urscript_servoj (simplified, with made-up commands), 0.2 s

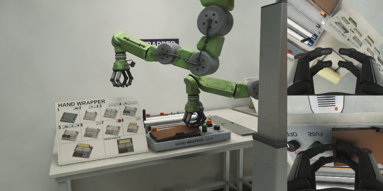R joints -55 5 26 73 127 132 95, 349 145 84, 6 -6 -100, 0 100 -6, 3, tips 19 -10 130, 18 9 130, -18 9 130, -18 -11 130. L joints 35 17 78 18 119 148 29, 497 493 311, 0 0 -100, -57 82 0, 14, tips 18 15 131, 18 -15 131, -18 -15 130, -18 15 131. Torso joints 845. Base. Camera -747 775 462, 94 -30 -15, -31 -95 -4
right: servoj([-0.9535, 0.0795, 0.4566, 1.2788, 2.2128, 2.3034, 1.6569])
right: rq_move(249)
right: set_thumb([0.019, -0.010, 0.130])
right: set_index([0.018, 0.009, 0.130])
right: set_middle([-0.018, 0.009, 0.130])
right: set_ring([-0.018, -0.011, 0.130])
left: servoj([0.6142, 0.2902, 1.3591, 0.3214, 2.0843, 2.5891, 0.5033])
left: rq_move(227)
left: set_thumb([0.018, 0.015, 0.131])
left: set_index([0.018, -0.015, 0.131])
left: set_middle([-0.018, -0.015, 0.130])
left: set_ring([-0.018, 0.015, 0.131])
set_torso([0.845])
set_base([0.000, 0.000, 0.0000])

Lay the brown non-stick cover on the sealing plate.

right: servoj([-0.9567, 0.0849, 0.4376, 1.2750, 2.2301, 2.2747, 1.6770])
right: rq_move(255)
right: set_thumb([0.018, 0.005, 0.119])
right: set_index([0.017, -0.016, 0.110])
right: set_middle([-0.018, -0.016, 0.110])
right: set_ring([-0.019, 0.014, 0.112])
left: set_index([0.018, -0.014, 0.130])
set_base([0.000, 0.000, 0.0001])
